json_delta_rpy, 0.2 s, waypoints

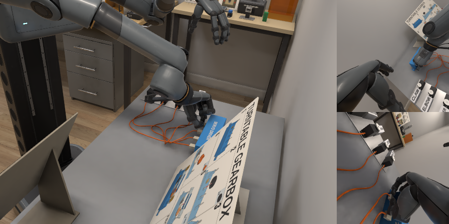R 640 213 33, 47 19 -86, -25 97 7, 0, tips 18 35 108, 25 58 109, 6 45 63, -14 43 56. L 489 354 247, 0 0 -100, -100 0 0, 96, tips 17 13 122, 29 -106 123, 6 -107 125, -18 -107 121. Base. Camera 1064 -431 564, -56 62 -55, 71 70 8

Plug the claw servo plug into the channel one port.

{"right": {"position": {"x": 8.2, "y": 1.2, "z": -0.1}, "rotation": {"roll": -0.6, "pitch": -0.9, "yaw": -0.4}, "thumb": {"thumb_x": 4.1, "thumb_y": 21.2, "thumb_z": -12.2}, "index": {"index_x": -1.0, "index_y": -19.0, "index_z": -13.6}, "middle": {"middle_x": 0.0, "middle_y": 0.0, "middle_z": 0.1}, "ring": {"ring_x": 0.0, "ring_y": 0.0, "ring_z": 0.1}}, "left": {"position": {"x": 2.5, "y": 1.0, "z": -1.7}, "rotation": {"roll": -0.1, "pitch": 0.2, "yaw": 0.0}}, "base": {"forward": 0.1, "left": 0.0, "turn_left": 0.0}}
